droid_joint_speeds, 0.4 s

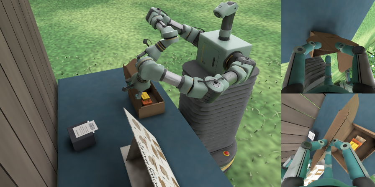R joints 120 13 -97 109 -147 114 61, 554 -25 275, 74 -14 -66, -66 1 -75, 0, tips 0 -10 145, 5 2 145, -4 2 145. L joints 97 30 -71 59 -105 111 -43, 622 139 241, 5 -56 -82, 73 -55 42, 44, tips 0 30 146, 26 -15 146, -26 -15 146. Torso joints 256. Base. Camera 858 941 853, -24 -76 -61, -94 33 -3

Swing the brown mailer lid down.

[0.14, -0.23, -0.62, 0.42, -0.49, -0.07, 0.91, 0.73, 0.000, -0.002, 0.003, 0.000, 0.000, 0.000, 0.000, 0.000, 0.000, 0.00, 0.00, 0.00, 0.00, 0.00, 0.00, 0.00, 0.69, 0.000, 0.000, 0.000, 0.000, 0.000, 0.000, 0.000, 0.000, 0.000, 0.000, 0.000, 0.000, 0.000]
